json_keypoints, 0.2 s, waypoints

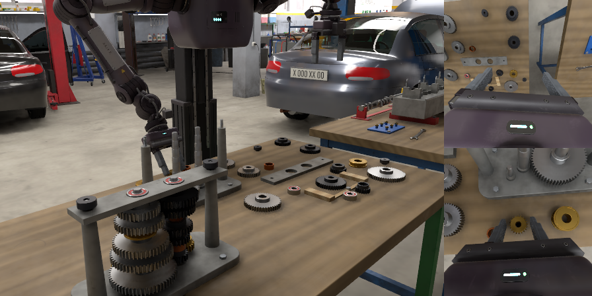R 343 -341 28, 55 9 -83, 18 -98 1, 51. L 427 207 328, 0 0 -100, 0 100 0, 110. Base. Camera 1383 -868 439, -79 54 -29, 56 83 -1
{"right": {"points": [276.5, -352.0, 127.7, 336.7, -305.6, 28.2, 349.2, -375.9, 28.6]}, "left": {"points": [426.9, 206.7, 448.2, 426.6, 271.8, 328.3, 426.7, 141.8, 328.2]}, "base": [0.0, 0.0, 0.000]}

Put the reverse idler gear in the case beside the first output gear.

{"right": {"points": [275.6, -352.6, 127.3, 340.0, -325.9, 28.4, 345.5, -356.8, 28.6]}, "left": {"points": [426.6, 206.8, 448.3, 426.5, 271.8, 328.3, 426.6, 141.8, 328.4]}}
